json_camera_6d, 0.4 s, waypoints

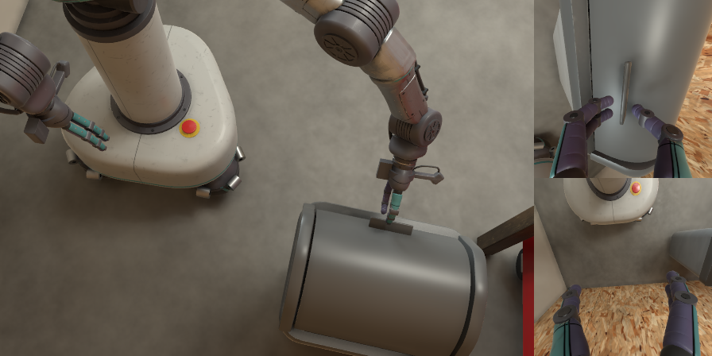R -280 -59 714, -1 34 94, 99 16 -5, 83, tips 0 -50 96, 8 49 97, -8 49 97. L 211 63 873, -12 87 48, -16 46 -87, 18, tips 0 15 96, 8 -15 96, -8 -15 96. Camera 1306, 1 -34 -94
{"right": {"position": [-0.280, -0.059, 0.714], "rotation": [0.166, -0.928, 0.335, 0.986, 0.158, -0.051], "gripper": 0.083, "thumb": [0.000, -0.050, 0.096], "index": [0.008, 0.049, 0.097], "middle": [-0.008, 0.049, 0.097]}, "left": {"position": [0.211, 0.063, 0.873], "rotation": [0.980, 0.182, -0.084, -0.160, 0.460, -0.873], "gripper": 0.018, "thumb": [0.000, 0.015, 0.096], "index": [0.008, -0.015, 0.096], "middle": [-0.008, -0.015, 0.096]}}

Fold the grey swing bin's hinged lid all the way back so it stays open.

{"right": {"position": [-0.280, -0.059, 0.714], "rotation": [0.165, -0.928, 0.335, 0.986, 0.157, -0.051], "gripper": 0.083, "thumb": [0.000, -0.050, 0.096], "index": [0.008, 0.049, 0.097], "middle": [-0.008, 0.049, 0.097]}, "left": {"position": [0.209, 0.077, 0.879], "rotation": [0.980, 0.178, -0.086, -0.160, 0.460, -0.874], "gripper": 0.005, "thumb": [0.000, 0.007, 0.096], "index": [0.008, -0.009, 0.096], "middle": [-0.008, -0.009, 0.096]}}
